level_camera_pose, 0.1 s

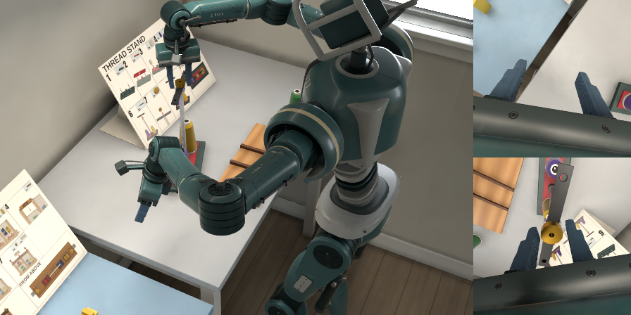R -146 1074 1425, 0 100 1, -96 0 -26, 36. L -225 1201 1083, -34 94 2, 4 0 100, 67. Base. Camera 1404, 1 69 72, 100 -1 0
R463768606500600501404500474036 L444800521466594502504500600067 B500500500

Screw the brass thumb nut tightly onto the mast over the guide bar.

R463768606500600501425500434000
